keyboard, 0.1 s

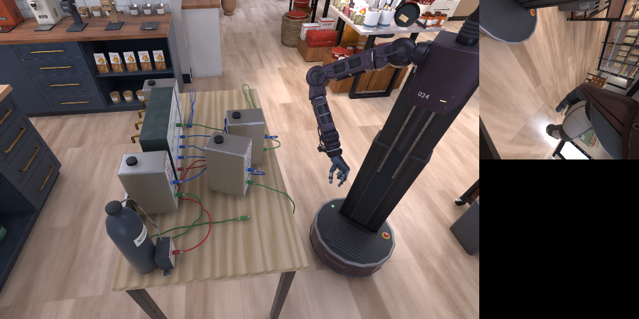R 411 873 716, -36 57 -74, 92 33 -20, 15, tips 13 20 105, 13 59 105, 6 37 62, -8 34 56, -18 33 50. Base. Camera 1830, 0 71 70, 100 0 0

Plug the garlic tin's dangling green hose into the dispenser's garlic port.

> a9 f3 w15 k1 e7 l4
